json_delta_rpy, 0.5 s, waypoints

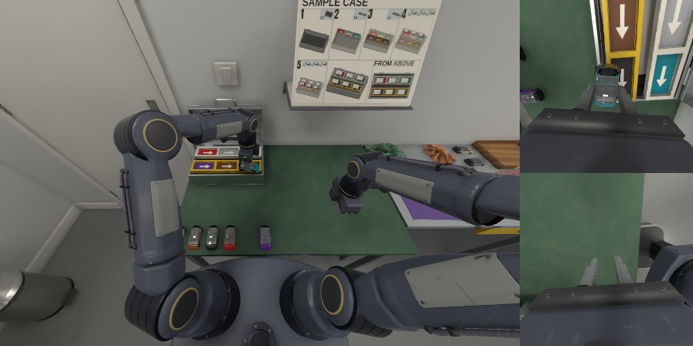R 319 -262 157, 0 0 -100, -100 0 0, 30. L 539 48 131, -1 0 -100, 99 -16 -1, 42. Base. Head 0 52. Camera 47 -1 706, 61 0 -79, 0 -100 0

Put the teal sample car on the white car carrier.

{"right": {"position": {"x": 0.1, "y": 0.0, "z": -0.1}}, "left": {"position": {"x": 102.1, "y": -0.1, "z": -6.0}, "rotation": {"roll": 0.0, "pitch": -0.4, "yaw": 9.2}, "grip": 0.33}, "base": {"forward": 0.0, "left": 0.1, "turn_left": 0.0}}
